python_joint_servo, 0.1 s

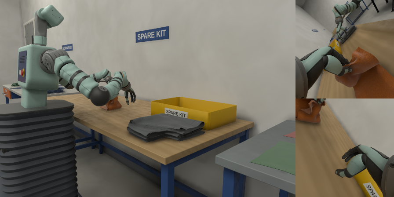R joints 24 55 -19 120 66 -76 44, 490 -244 107, 13 5 -99, 92 37 14, 37, tips 13 14 104, 17 64 105, 3 64 105. L joints 53 25 -22 74 114 -96 -29, 544 58 121, 0 -26 -97, 0 97 -26, 4, tips 13 -25 105, 18 -41 105, 2 -43 107. Torso joints 249. Base. Camera -288 -1369 349, 63 76 -16, 77 -63 0
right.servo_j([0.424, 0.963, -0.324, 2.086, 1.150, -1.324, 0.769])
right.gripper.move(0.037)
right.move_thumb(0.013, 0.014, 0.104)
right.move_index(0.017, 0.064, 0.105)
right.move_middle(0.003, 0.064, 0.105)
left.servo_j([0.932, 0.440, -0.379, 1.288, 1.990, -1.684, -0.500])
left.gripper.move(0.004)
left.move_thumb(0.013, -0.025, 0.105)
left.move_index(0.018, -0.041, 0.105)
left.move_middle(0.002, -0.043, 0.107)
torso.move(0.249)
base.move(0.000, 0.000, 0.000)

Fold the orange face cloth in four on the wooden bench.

right.move_thumb(0.013, 0.015, 0.104)
left.servo_j([0.895, 0.453, -0.339, 1.272, 2.039, -1.687, -0.564])
left.gripper.move(0.000)
left.move_thumb(0.017, -0.062, 0.087)
left.move_index(0.014, -0.017, 0.091)
left.move_middle(0.005, -0.028, 0.098)
